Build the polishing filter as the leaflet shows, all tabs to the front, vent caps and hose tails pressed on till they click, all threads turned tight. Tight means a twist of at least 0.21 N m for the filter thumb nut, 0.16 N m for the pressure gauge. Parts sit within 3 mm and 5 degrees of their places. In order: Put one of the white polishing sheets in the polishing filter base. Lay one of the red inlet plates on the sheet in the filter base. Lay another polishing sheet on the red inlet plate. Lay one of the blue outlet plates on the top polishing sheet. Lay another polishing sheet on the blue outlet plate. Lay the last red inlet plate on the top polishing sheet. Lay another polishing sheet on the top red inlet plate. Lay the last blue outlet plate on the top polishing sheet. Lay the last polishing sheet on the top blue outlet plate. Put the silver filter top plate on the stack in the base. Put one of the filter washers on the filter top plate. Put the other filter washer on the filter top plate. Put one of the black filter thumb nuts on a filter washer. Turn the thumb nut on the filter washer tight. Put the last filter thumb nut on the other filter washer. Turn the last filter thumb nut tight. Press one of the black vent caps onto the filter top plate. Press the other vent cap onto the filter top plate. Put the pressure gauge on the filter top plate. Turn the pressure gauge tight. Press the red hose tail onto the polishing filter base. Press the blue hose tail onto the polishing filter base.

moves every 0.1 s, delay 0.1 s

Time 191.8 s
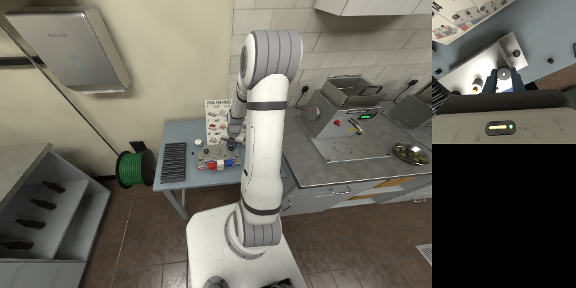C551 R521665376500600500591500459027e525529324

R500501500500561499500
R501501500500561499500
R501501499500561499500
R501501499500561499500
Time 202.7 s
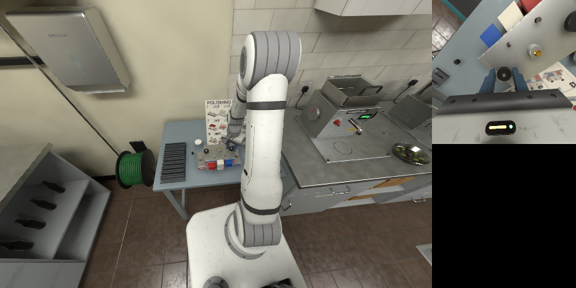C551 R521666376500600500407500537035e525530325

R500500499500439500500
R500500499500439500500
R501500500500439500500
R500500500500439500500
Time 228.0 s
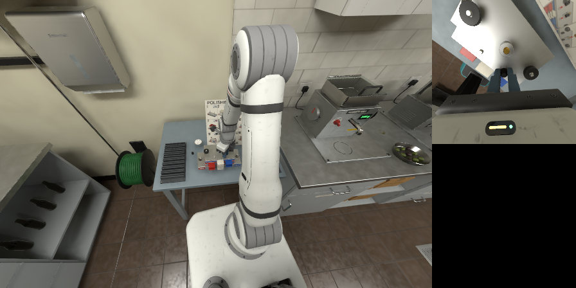C551 R512666366500600501558499581014e520527320

hold
R500503500
R500506500
R500507500
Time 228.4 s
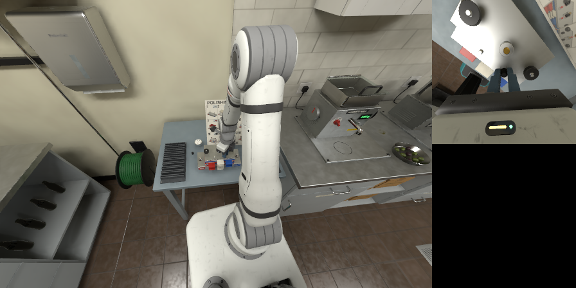C551 R512667366500600501558499581014e520527320

R500507500
R500507500
hold
hold
R500503500
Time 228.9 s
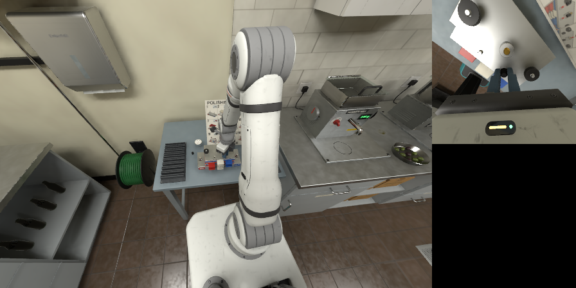C550 R512667366500600501558499581014e520528321

R500499500
R500498500
hold
hold
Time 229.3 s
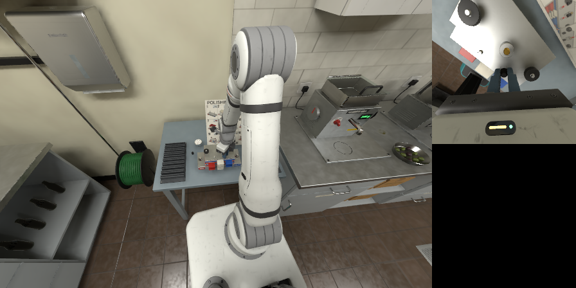C551 R512667366500600500558499581014e520528321

R500498500500500500510
hold
hold
hold
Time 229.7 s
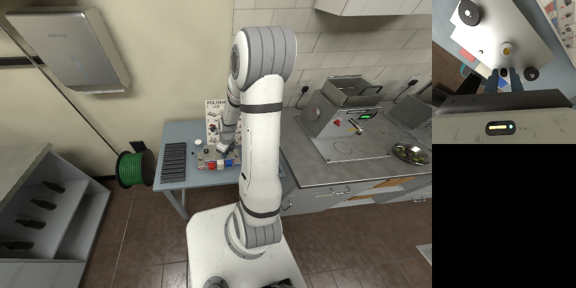C551 R512667366500600500558499581024e520527320

hold
hold
R500487500
R497473501500498500500
R479467508500492500500
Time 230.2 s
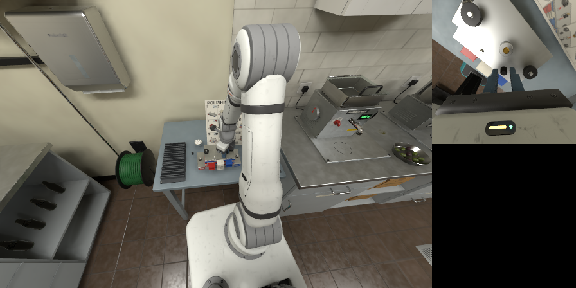C551 R512663366500600500558499582024e520526318

R459470515500486500500
R446481519499481500500
R442494518499480501500
R444510518500482501500
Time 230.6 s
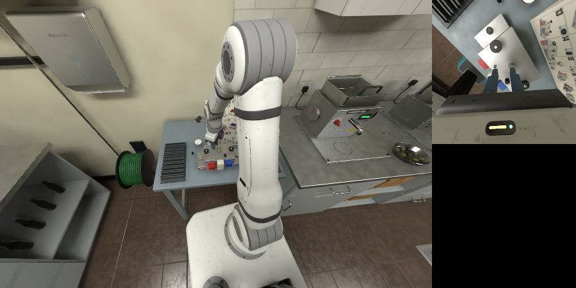C551 R495652372500600500538500592024e515524313

R447524519500485501500
R454537521500490500500
R462546522500494500500
R467550521500496501500
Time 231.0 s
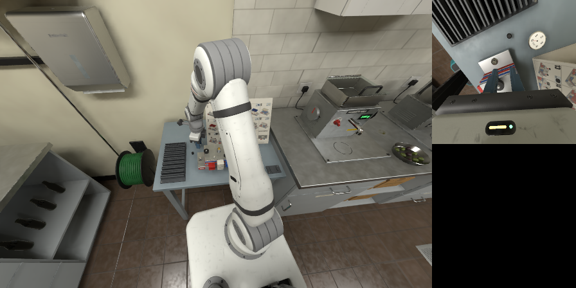C551 R471666382501600500519500598024e499537328

R470549521500497501500
R478540515
R487528509501499501500
R494514504
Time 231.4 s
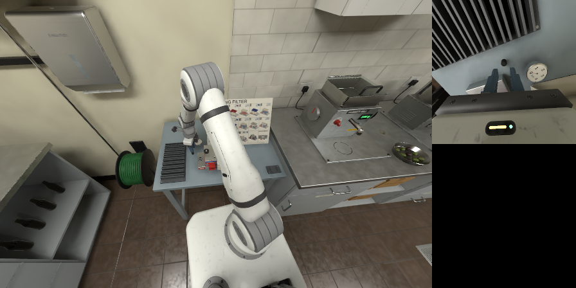C551 R462683388500600500516500599024e490551339

hold
R500501500
hold
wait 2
R501507499
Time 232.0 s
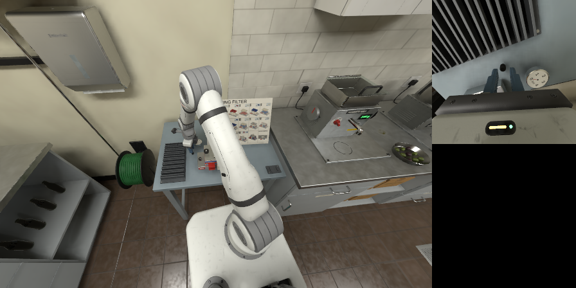C551 R461684389500600500516500599024e489552340

R502515498
R502519498
R500517499
R500510499
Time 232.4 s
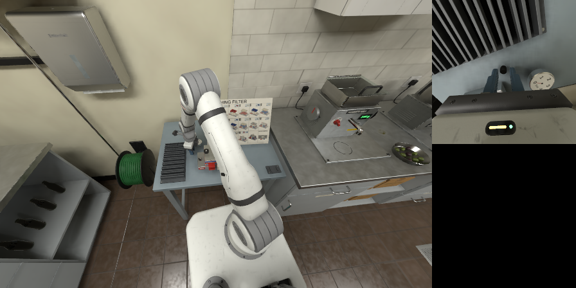C551 R462690388500600500516500599024e488556342

hold
hold
R500499500500500500476
hold
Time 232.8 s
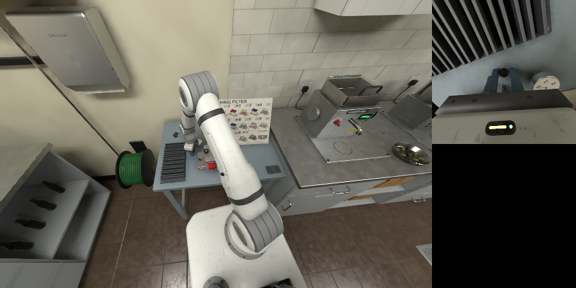C551 R461692388500600500516500599024e487556343

hold
hold
hold
hold
R500488500
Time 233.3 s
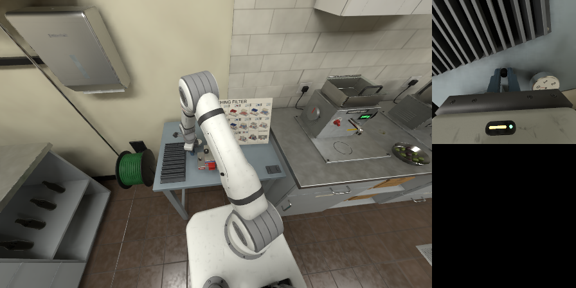C551 R461692388500600500516500599014e487556343

R501474498
R509460488500503500500
R517451478500505500500
R521447472500506500500
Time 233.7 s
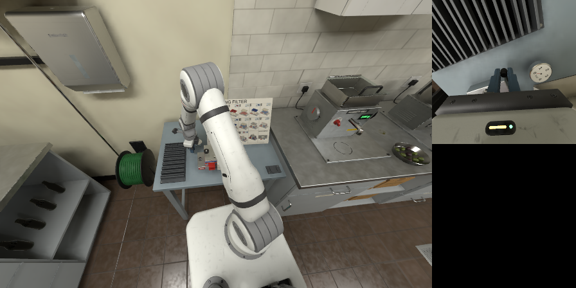C551 R465676383499600501520499598014e493544334

R523449471499506500500
R532459471499506499500
R543471471499507499500
R552486473499509500500
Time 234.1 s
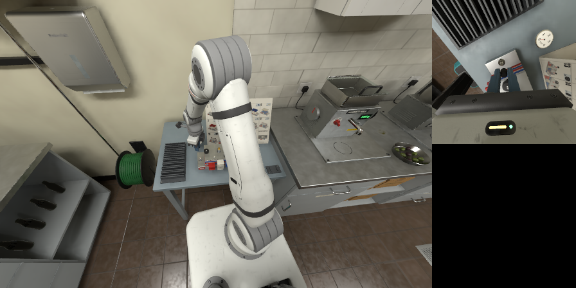C551 R476660373500600501527500596014e502532321

R555498478500512500500
R544506487500512499500
R527508494500510499500
R512506498
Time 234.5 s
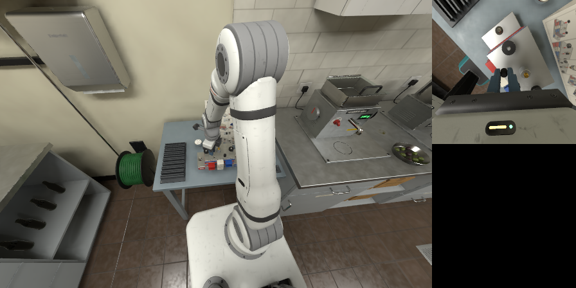C551 R495659365499600501542500591014e513525314

R504503499
hold
hold
R500506500
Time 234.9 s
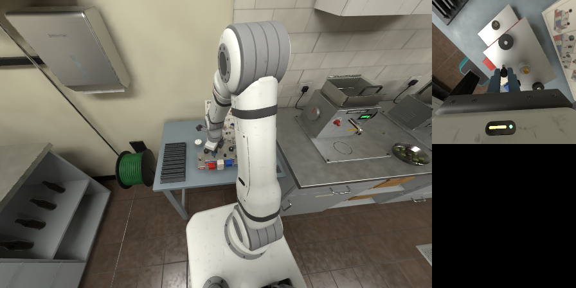C551 R497661364500600501545500590014e514525315

R500511500
R500510500500501499500
R500507500
R500505500500500500500
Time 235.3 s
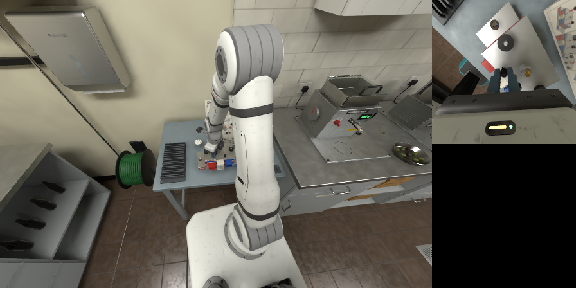C551 R497664364501600500545499589014e513527317

R500505500
hold
hold
hold
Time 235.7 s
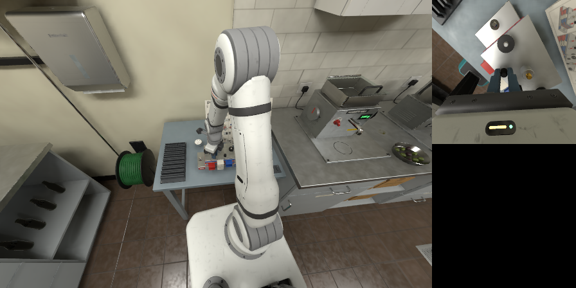C551 R497666364500600500545500589014e512528319

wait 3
R500500499
hold
hold
R501502500
R501505500
R500508500
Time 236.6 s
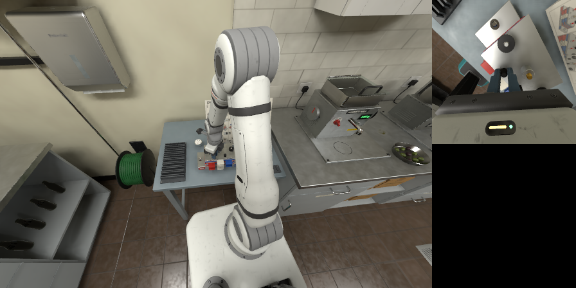C551 R498667364500600500545500589014e512528320

R500508499
R501507499
hold
hold
R501503499
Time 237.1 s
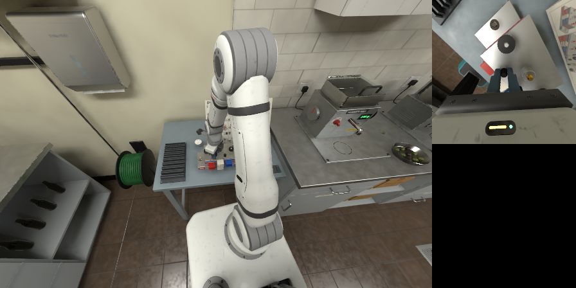C550 R497667365500600501545499589014e512528320

R501499499
R501498499
hold
hold
R501498499500500500510
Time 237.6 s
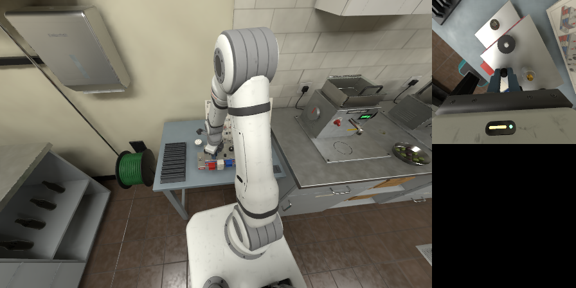C551 R497667364500600501545500589014e512528319

hold
hold
hold
hold
hold
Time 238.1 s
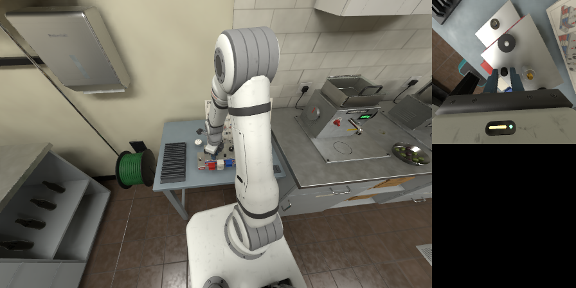C551 R498667364500600501545499589024e512528319

hold
hold
R500487500
R498475503500497500538
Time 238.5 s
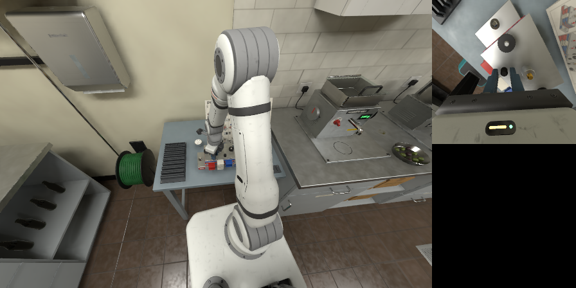C551 R498666364500600500545500589024e512528319

R489476516500480500500
R478486531499462500500
R472492537499454500500
R472493534500452500500
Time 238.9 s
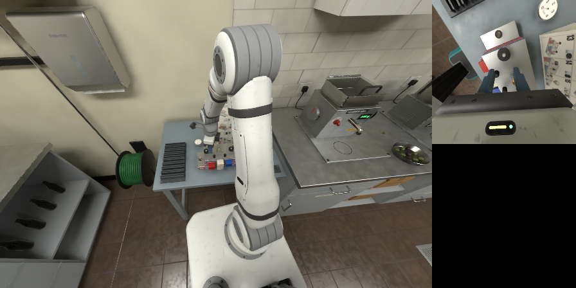C551 R490657374500600500501500600047e511528318

R474493529500452501500
R474499529500453501500
R474516535500456500500
R475532540500460500500
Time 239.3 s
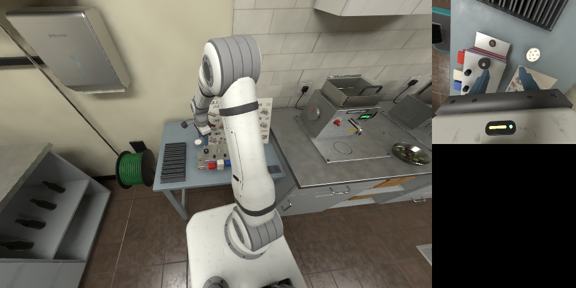C551 R478658388500600500437500578062e504535327

R478543542500467501500
R481545539500473501500
R487538529501481500500
R492527518501488500500
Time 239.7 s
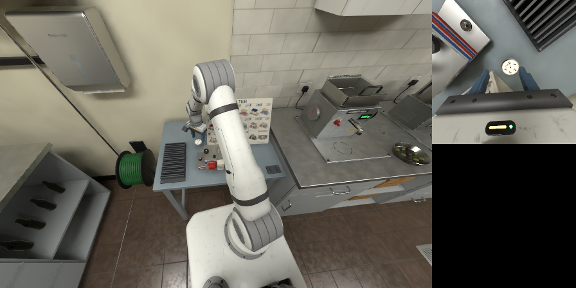C551 R470675404501600499411501546062e497552343

R496514508501494501500
hold
hold
hold
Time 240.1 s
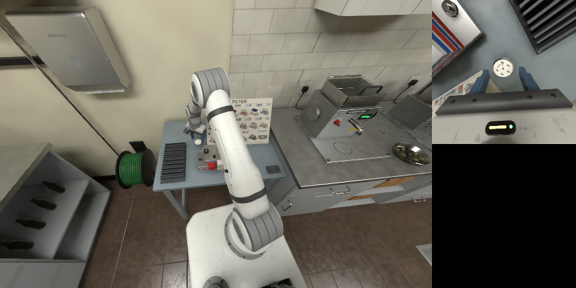C551 R469679406500600500409500541062e496555346

R501507499
R502515499
R501520499
R500518499
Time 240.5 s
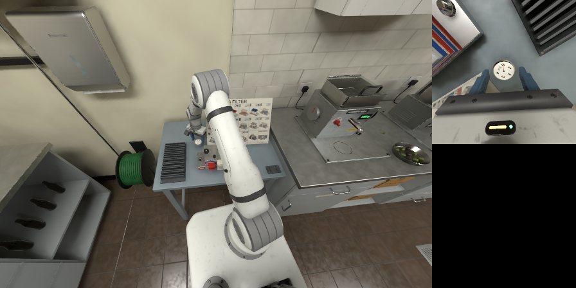C551 R470684406500600500409500541062e495558348

R500511499
hold
hold
R500500500500500500460
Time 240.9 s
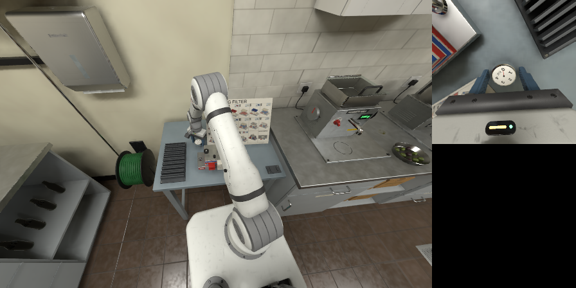C551 R470687406500600500409500541062e494560349

R500500500500500500460
R500500500500500500460
R501499500500500500460
R500499500500500500490
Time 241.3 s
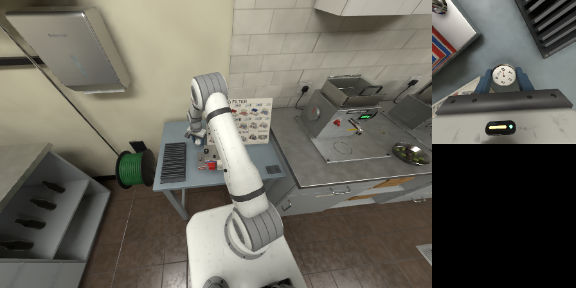C551 R470687406500600500409500541049e495560349

R500499500500500500490
R500500499500500500490
hold
hold
hold
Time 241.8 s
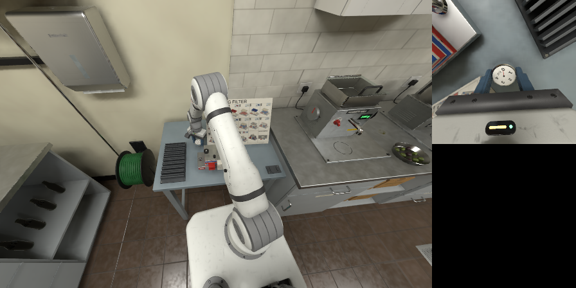C551 R470687406500600500409500541048e495560349

hold
R500487500
R502474499500501500500
R515462491500504500500
R529457481500508500500
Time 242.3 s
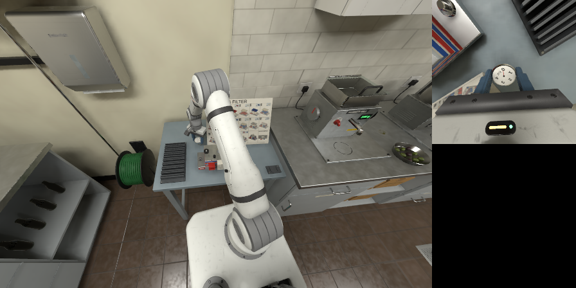C551 R472678404500600500410500543048e498553344

R535455476500510500500
R535457472500510499500
R535461468499511499500
R535465464499511500500
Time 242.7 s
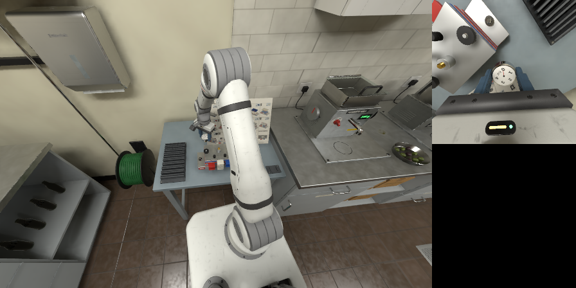C551 R487660393500600500418500557048e508536330

R537470460500511500500
R537476460500511499500
R529487468499509499500
R520497479499506499500
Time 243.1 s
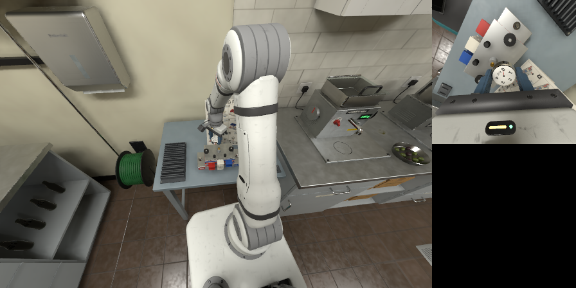C550 R500651379500600501426499567048e516526318

R510501490
hold
hold
hold
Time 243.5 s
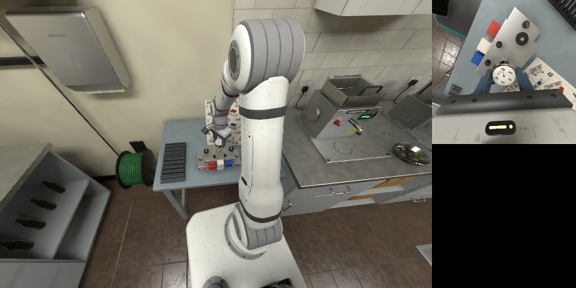C551 R504651374501600500429500570048e518524313

R500506501
R500511501
R500511500
R500507500
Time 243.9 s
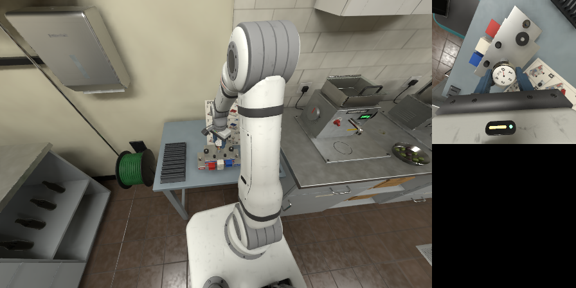C551 R504654375501600500429501570048e518525315

R500504499
R500504500
hold
R500501500
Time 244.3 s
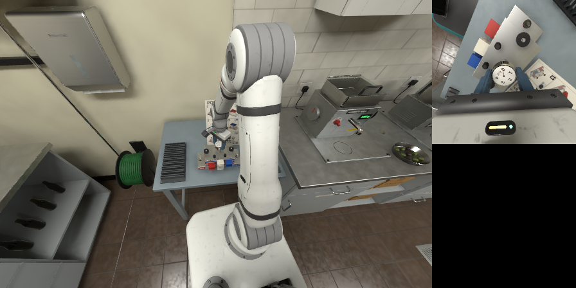C551 R504656375500600500429500570048e517526317

hold
hold
hold
R501501500500504500500
R501501500500521500500
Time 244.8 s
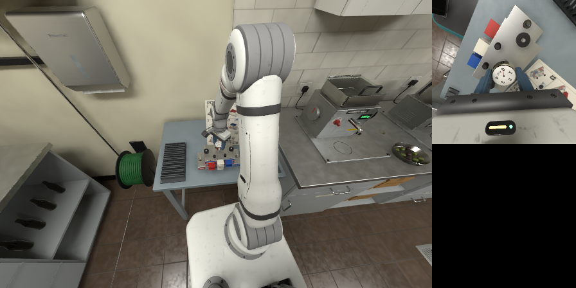C551 R504656375500600500430500571048e517526317

R501501500500540500500
R501501500501550500500
R501501500501553500500
R500501500501553500500
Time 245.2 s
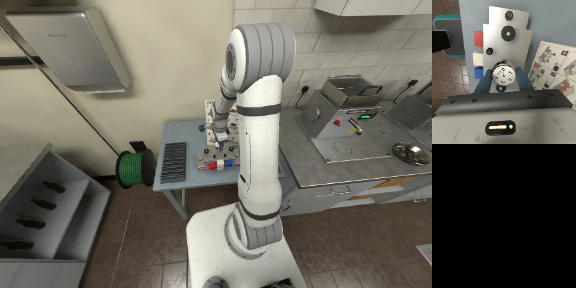C551 R504656375500600500488500599048e517526317

R500501500501552499500
R500501500501552499500
R500501500501552499500
R500501500501553499500
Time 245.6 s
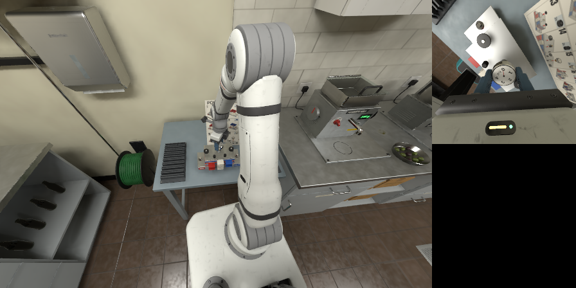C551 R504656375500600500560500580048e517526317

R500501500501549499500
R500501500501531499500
R500501500501512499500
hold
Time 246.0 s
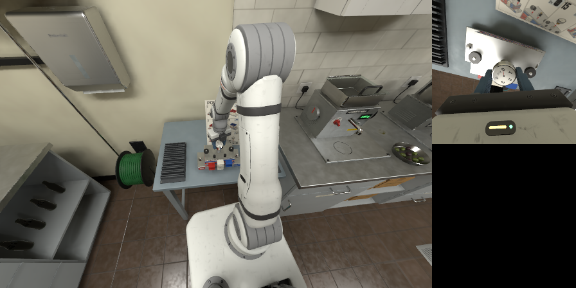C551 R504656375500600500589500545048e517526317

hold
R500502500500500499510
R500502500500500499508
hold
hold
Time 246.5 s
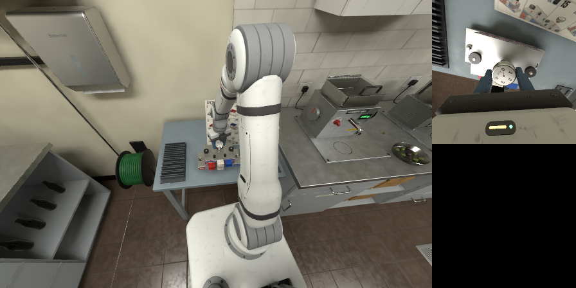C551 R504656375500600500590500544054e517526317

R500500500501496499500
R501499500500475500500
R501499500500453500500
R500500501500442500500
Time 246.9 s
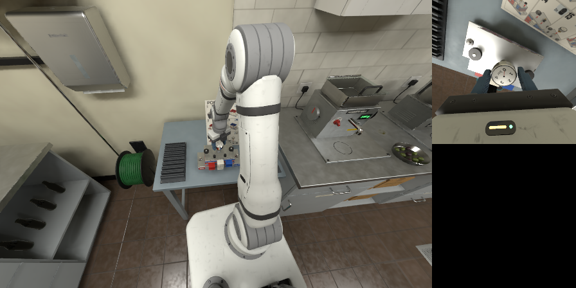C551 R504657375500600500569499572056e517526317

R500500500500440500500
R500500500499439500500
R500500500499439500500
R500500500500439501500
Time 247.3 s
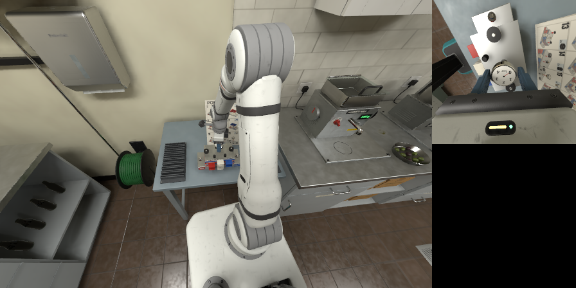C551 R504657375501600500487500599056e517526317

R500500500500439501500
R500499500500440500500
R500500500499440500500
R500500500499439500500
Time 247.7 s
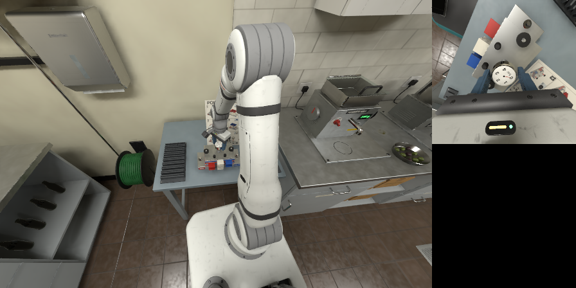C551 R504657375500600500414500552056e517526318

R500500500500439500500
R500500499500439500500
R500500499500439500500
R500500500499439500500
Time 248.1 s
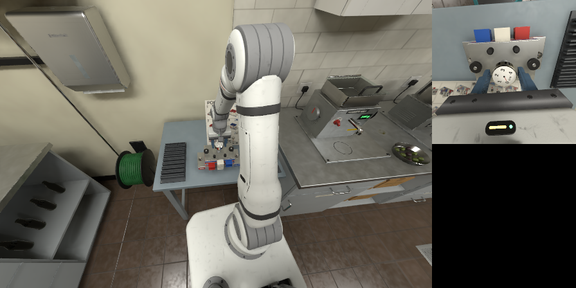C551 R504657375500600500406500465056e517526318

R500499500499440500500
R500500500500440500500
R500500500500439500500
R500500500500439500500
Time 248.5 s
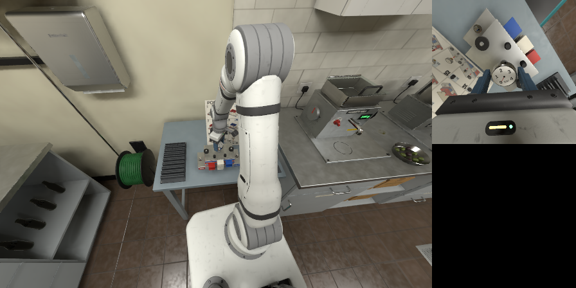C551 R504657375501600500469500405056e517526318

R500500500500439500500
R501500500499439500500
R501499500499439500500
R500499500500440501500
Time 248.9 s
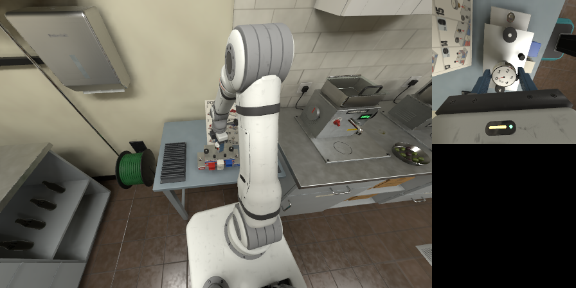C551 R504657375501600500555499417056e517526318

R500500500500440501500
R500500500500439500500
R500500500500443500460
R500500500500464500460
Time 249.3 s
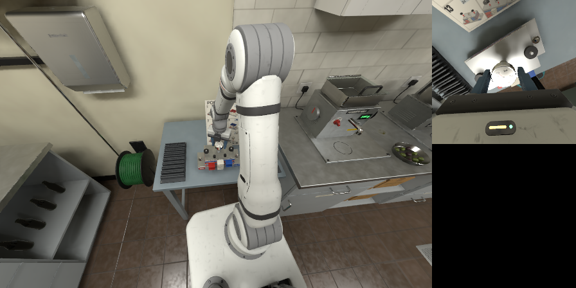C551 R504657375501600500599499489056e517526317

R500500499500487500460
R500500500500498500460
R501500499500500500490
R501500499500500500490
R501500499500505500490
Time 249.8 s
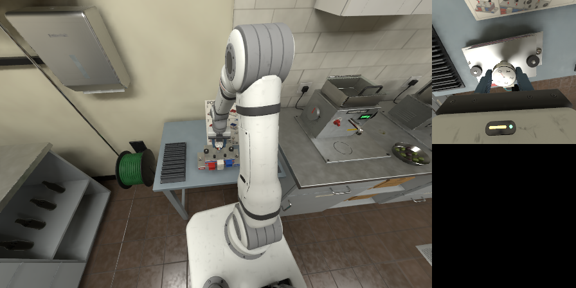C551 R504657375501600501600499501048e517526317

R501500499500526500500
R501500499500548500500
R501500499500559500500
R500500499500561500500
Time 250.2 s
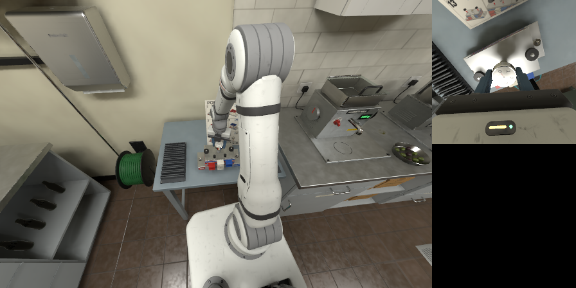C551 R504657375501600500590500456048e517526317

R500500500500561500500
R500500500500561500500
R500500500500561499500
R500500500500561499500
